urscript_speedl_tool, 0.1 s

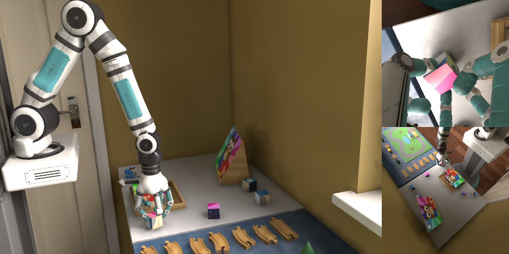R -152 585 1060, 0 100 0, 80 0 60, 36, tips 0 -31 146, 26 -8 108, 13 20 147, -13 20 147, -25 -8 108. Base. Camera 631, -2 27 96, 100 6 0

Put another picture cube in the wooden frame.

speedl(in_tool([0.026, 0.044, -0.222, 0.13, 0.06, 0.17]), a=5)
rq_move(220)
set_thumb([0.000, 0.000, 0.000])
set_index([0.000, 0.000, 0.000])
set_middle([0.000, 0.000, 0.000])
set_ring([0.000, 0.000, 0.000])
set_little([0.000, 0.000, 0.000])
set_base([0.000, 0.000, 0.00])
